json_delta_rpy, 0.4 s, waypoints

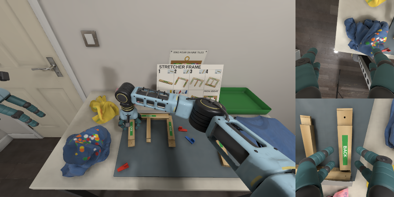R 490 30 861, 0 0 -100, 4 100 0, 45, tips 18 -31 131, 19 31 131, -19 31 131, -19 -31 131. L 399 373 1082, 0 0 -100, 0 -100 0, 112, tips 19 66 131, 19 -66 131, -19 -66 131, -19 66 131. Base. Camera 137 -10 1358, 74 -11 -66, -14 -99 0

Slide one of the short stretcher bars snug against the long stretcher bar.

{"right": {"position": {"x": 0.4, "y": 1.5, "z": -35.4}, "rotation": {"roll": 0.4, "pitch": -0.5, "yaw": 0.0}, "thumb": {"thumb_x": 0.0, "thumb_y": -0.2, "thumb_z": 0.0}, "index": {"index_x": 0.0, "index_y": 0.6, "index_z": 0.0}, "middle": {"middle_x": 0.0, "middle_y": 0.4, "middle_z": 0.0}, "ring": {"ring_x": 0.0, "ring_y": -0.4, "ring_z": 0.0}}, "left": {"position": {"x": -0.1, "y": 0.3, "z": 0.0}}, "base": {"forward": 0.0, "left": 0.1, "turn_left": 0.0}}
